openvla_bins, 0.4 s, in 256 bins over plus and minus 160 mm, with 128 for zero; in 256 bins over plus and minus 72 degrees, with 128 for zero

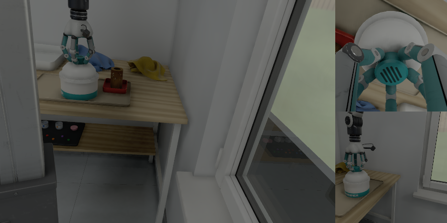R -349 -210 971, -15 88 44, -92 -29 27, 44, tips 0 -30 147, 29 -10 147, 18 25 147, -18 24 147, -29 -9 147. Base. Camera 454, 15 -88 -44

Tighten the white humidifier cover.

128 130 129 122 166 147 43 128 148 116 101 137 110 110 105 109 144 105 110 155 137 110 128 128 128
